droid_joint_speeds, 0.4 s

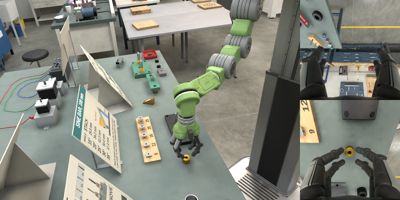R joints -18 26 42 32 136 126 -3, 606 -25 54, 0 0 -100, -92 40 0, 28, tips 18 -22 146, 18 22 147, -18 21 147, -18 -22 147. L joints 14 9 50 88 86 151 54, 535 436 284, 30 57 -77, -88 47 0, 126, tips 18 74 147, 18 -74 147, -18 -74 147, -18 74 147. Torso joints 757. Base. Camera 1074 485 737, -46 -71 -54, -81 58 -8

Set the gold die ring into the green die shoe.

[0.00, 0.03, -0.19, 0.03, 0.13, -0.21, 0.12, 0.78, 0.000, 0.000, 0.000, 0.000, 0.000, 0.000, 0.000, 0.000, 0.000, 0.000, 0.000, 0.000, 0.00, 0.00, 0.00, 0.00, 0.00, 0.00, 0.00, 0.00, 0.000, 0.000, 0.000, 0.000, 0.000, 0.000, 0.000, 0.000, 0.000, 0.000, 0.000, 0.000, 0.000, 0.000, 0.000, 0.000]
